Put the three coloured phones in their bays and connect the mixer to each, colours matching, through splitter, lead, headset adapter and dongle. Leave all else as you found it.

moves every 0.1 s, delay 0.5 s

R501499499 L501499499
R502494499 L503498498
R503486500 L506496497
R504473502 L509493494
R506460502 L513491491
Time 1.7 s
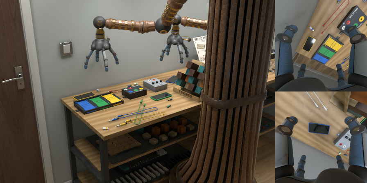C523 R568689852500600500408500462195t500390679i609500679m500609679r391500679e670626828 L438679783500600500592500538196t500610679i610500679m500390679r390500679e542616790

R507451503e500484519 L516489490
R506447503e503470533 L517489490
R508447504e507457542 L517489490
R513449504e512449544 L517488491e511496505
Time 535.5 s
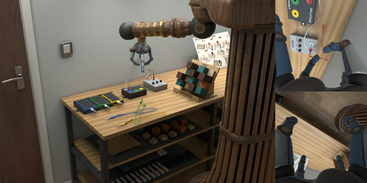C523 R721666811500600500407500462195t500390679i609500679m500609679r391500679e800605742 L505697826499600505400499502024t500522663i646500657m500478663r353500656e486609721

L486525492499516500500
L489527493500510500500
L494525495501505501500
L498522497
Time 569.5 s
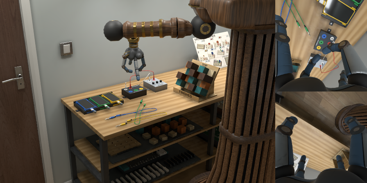C523 R721666810500600500407500462195t500390679i609500679m500609679r391500679e800605742 L493691772500600504404501474018t500519662i642500661m500482662r359500662e470597669

L505508489500468499500r495500496
L505509489500468500500
L506508489500467500500e502513493
L506509489500467500500e502512492
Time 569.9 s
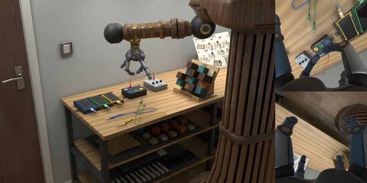C523 R721666810500600500407500462195t500390679i609500679m500609679r391500679e800606742 L495693768499600501428500430020t500520663i646500657m500480663r357500660e470600668

L506511489500468500500e502513492
L506513489501468500500
L505514489501468501500
L505516490501468501500
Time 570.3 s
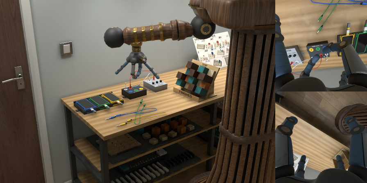C523 R721666810500600500407500462195t500390679i609500679m500609679r391500679e800606742 L498697763500600500471500404020t500520663i646500657m500480663r355500659e470606664

L505517491502468501500
L504518490502468502500e507523490
L505518490502468502500e508523491
L506518491502470501500e509525491
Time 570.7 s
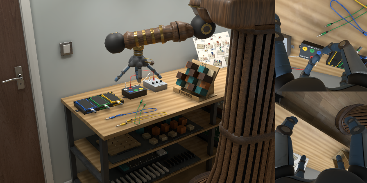C523 R721666810500600500407500462195t500390679i609500679m500609679r391500679e800606742 L500702759500600501522501402020t500520663i646500657m500480663r354500657e471612660

L504518492501476501500
L503519494501482501500
L502519496501490500500
L501517498500496500500
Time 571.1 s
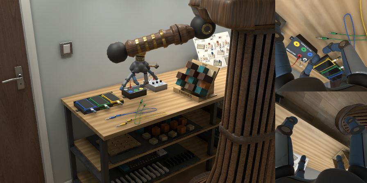C523 R721666810500600500407500462195t500390679i609500679m500609679r391500679e800606742 L502709755497600502566504425020t500520663i646500657m500480663r354500657e474623654

L500513499
L500509499
hold
L500500499
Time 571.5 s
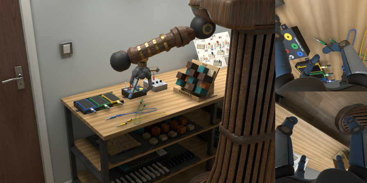C523 R721666810500600500407500462195t500390679i609500679m500609679r391500679e800606742 L504718752494600502589506456020t500520663i646500657m500480663r354500657e478633651

hold
hold
hold
L501503502
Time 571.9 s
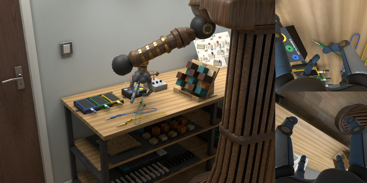C523 R721666810500600500407500462195t500390679i609500679m500609679r391500679e800606743 L504724751494600502591506459020t500520663i646500657m500480663r354500657e480637651

L502508505501500501500
L502512506e501505508
L503513506501499501500e502506508
L502514504e503507506
L501514501
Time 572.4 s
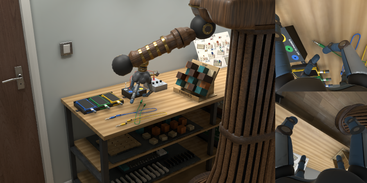C523 R721666810500600500407500462195t500390679i609500679m500609679r391500679e800606743 L504725751494600502591506459020t500520663i646500657m500480663r354500657e480637651

L500513499
L500512499
L500509499
L501504499
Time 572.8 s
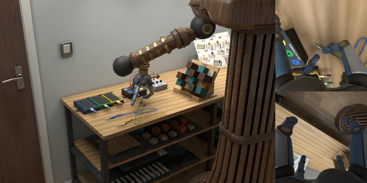C523 R721666810500600500407500462195t500390679i609500679m500609679r391500679e800606743 L505730754493600503591508460020t500520663i646500657m500480663r354500657e481640653

L500501499
hold
Lt500501501
L500500499
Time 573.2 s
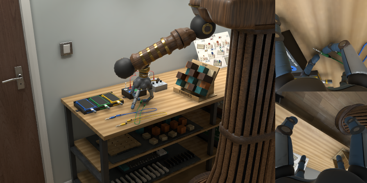C523 R721666810500600500407500462195t500390679i609500679m500609679r391500679e800605742 L505736755493600503591508460020t500520663i646500657m500480663r354500657e482643654

hold
L500501499t500502501
Lt500498501m500503500
Lt500496501m500505500
Lm500506500
Lt500496500m500506499
Lt500496500m500506499
Lt500501500m500501499
L499501499t500498498i498500502m500506495r502500502
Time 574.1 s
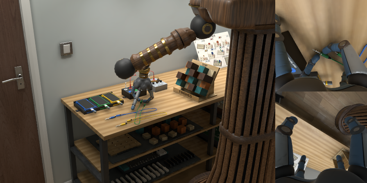C523 R721666810500600500407500462195t500390679i609500679m500609679r391500679e800605743 L505737755493600503591508460018t500518662i646500657m500481663r354500657e483643654

Lt500495495i494500505m500511491r506500505
L500501499t500491494i492500506m500514489r507500506
L500501499i492500506m499513491r508500506
Li492500506r508500506
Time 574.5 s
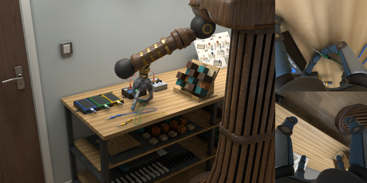C523 R721666810500600500407500462195t500390679i609500679m500609679r391500679e800606743 L505737755493600503591508460008t500513662i646500657m500486664r354500657e483643654

L499501499i492500506r508500506
L499502499r508500506
Li492500505
hold
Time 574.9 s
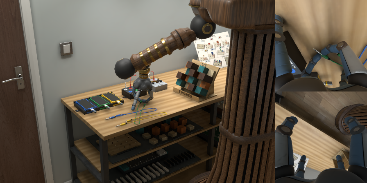C523 R721666810500600500407500462195t500390679i609500679m500609679r391500679e800606743 L505737755493600503591508460006t500513661i640500662m501488661r359500662e483643654

hold
L500502499i492500505r508500506
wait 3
Li492500505
L500502499
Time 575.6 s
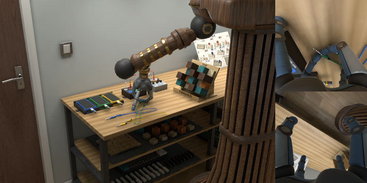C523 R721666810500600500407500462195t500390679i609500679m500609679r391500679e800606743 L505737755493600503591508460005t500513661i637500664m501488662r362500664e483643654

hold
hold
hold
L499501499t500493495i492500505m499511492r508500506
L499499499t500494496m499509493
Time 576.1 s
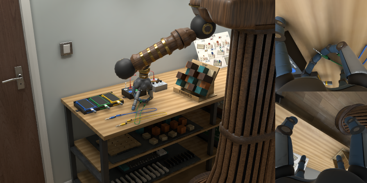C523 R721666810500600500407500462195t500390679i609500679m500609679r391500679e800606743 L505737755493600503591508460005t500513661i635500665m501488662r362500665e483643654

L500494498t500495496m499508494
L501489498t500495497i493500504m499508495
L503482499500501500500t500496497i494500504m499507495
L504477501500503500500i495500503
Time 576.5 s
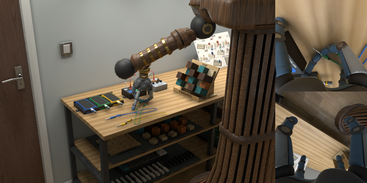C523 R721666810500600500407500462195t500390679i609500679m500609679r391500679e800606743 L505737755493600503591508460005t500513661i635500666m501488662r363500665e483643654

L506473507498508499500i495500503m499506496
L507472513496515499500i495500503e487476528
L510475521494522499500i495500503
L512479527493528500500i495500503m500506496
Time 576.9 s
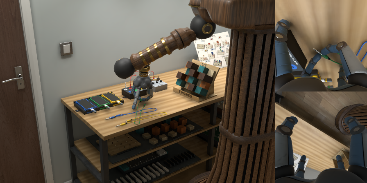C523 R721666810500600500407500462195t500390679i609500679m500609679r391500679e800606743 L505733754493600503591508459006t500513662i627500670m500488662r370500670e482642654

L512486530494531501500i495500503
L512492529496532502500e498480547
L512497527498532503500e501483543
L511500526499530504500e503486539
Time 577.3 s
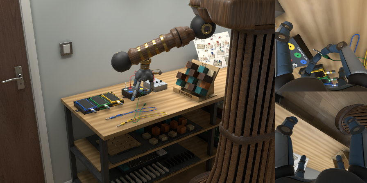C523 R721666810500600500407500462195t500390679i609500679m500609679r391500679e800605742 L508721758494600500583505444006t500513662i621500674m500487662r370500671e478635659

L509504521499523503500
L505506516499516502500
L502509510500509501500
L501510505
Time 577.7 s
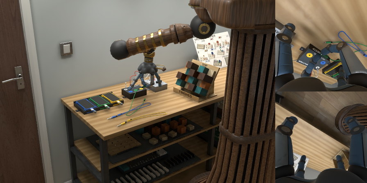C523 R721666811500600500407500462195t500390679i609500679m500609679r391500679e800605743 L513716772490599496547501412006t500513662i616500677m500487662r370500671e476625680

L500511502
L500511501
L500508501
L500504501
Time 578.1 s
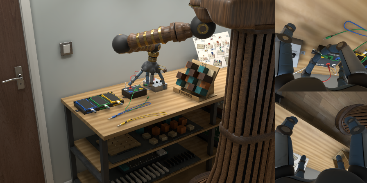C523 R721666811500600500407500462195t500390679i609500679m500609679r391500679e800605742 L517719781485599497516500401006t500513662i615500677m500487662r370500671e478621694

L500502500
hold
hold
hold
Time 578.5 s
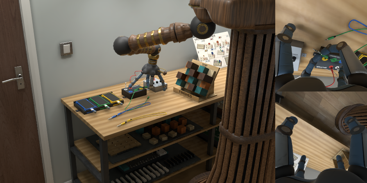C523 R721666810500600500407500462195t500390679i609500679m500609679r391500679e800605742 L517724782485599498516500401006t500513662i615500677m500487662r370500671e479624696

hold
Lt500497497m499504497
Lt500497498m499503498
Lt500498498i502500499m500502498r499500499
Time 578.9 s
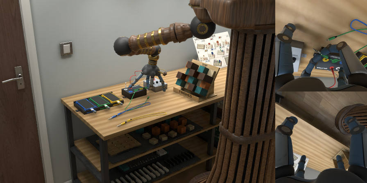C523 R721666810500600500407500462195t500390679i609500679m500609679r391500679e800606742 L517725783485599498516500401006t500513662i615500677m500487662r370500671e479625696

Lt500498499i505500498m500502499r498500499
Li507500497r497500497
Lt500499499i507500496r495500496
Lt500498499i506500496
Li506500496r502500501
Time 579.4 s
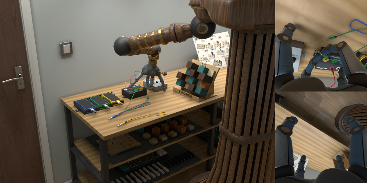C523 R721666810500600500407500462195t500390679i609500679m500609679r391500679e800606742 L517725783485599498516500401007t500513662i615500677m500487663r370500671e479625696

Li505500497
Li504500498
Li504500498r501500500
L499501500t500499499r499500499
